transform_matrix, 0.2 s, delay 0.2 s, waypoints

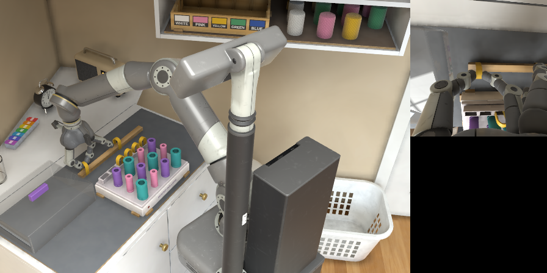R 703 151 870, 2 -6 -100, 25 -97 6, 9, tips 0 -16 175, 30 117 164, 0 16 177, -30 117 164. Base. Camera -505 680 1986, 57 -53 -62, -68 -74 1
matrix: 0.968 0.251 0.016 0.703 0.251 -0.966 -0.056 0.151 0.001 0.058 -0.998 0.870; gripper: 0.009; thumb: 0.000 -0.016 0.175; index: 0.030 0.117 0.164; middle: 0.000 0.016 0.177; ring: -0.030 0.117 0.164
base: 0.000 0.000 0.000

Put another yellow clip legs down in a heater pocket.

matrix: 0.864 0.503 0.030 0.687 0.504 -0.863 -0.049 0.143 0.001 0.057 -0.998 0.910; gripper: 0.000; thumb: 0.000 -0.010 0.173; index: 0.030 0.104 0.172; middle: 0.000 0.006 0.173; ring: -0.030 0.104 0.172
base: 0.001 0.000 0.000
